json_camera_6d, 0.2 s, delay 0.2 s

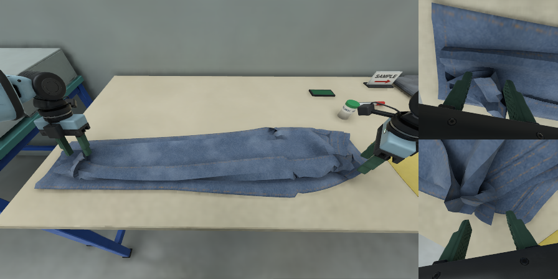R 442 62 462, 0 67 74, 63 -57 52, 54. L -422 39 527, 0 84 54, 100 0 0, 49. Base. Head 0 48. Camera 460, 0 -67 -74
{"right": {"position": [0.442, 0.062, 0.462], "rotation": [-0.773, -0.471, 0.426, 0.635, -0.575, 0.516], "gripper": 0.054}, "left": {"position": [-0.422, 0.039, 0.527], "rotation": [-0.004, -0.543, 0.840, 1.000, -0.002, 0.004], "gripper": 0.049}, "base": [0.000, 0.000, 0.000], "head": [0.000, 0.838]}

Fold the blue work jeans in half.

{"right": {"position": [0.441, 0.082, 0.484], "rotation": [-0.774, -0.471, 0.424, 0.633, -0.576, 0.517], "gripper": 0.054}, "left": {"position": [-0.423, 0.047, 0.537], "rotation": [-0.004, -0.544, 0.839, 1.000, -0.002, 0.004], "gripper": 0.049}, "base": [0.000, 0.000, 0.000], "head": [0.001, 0.838]}
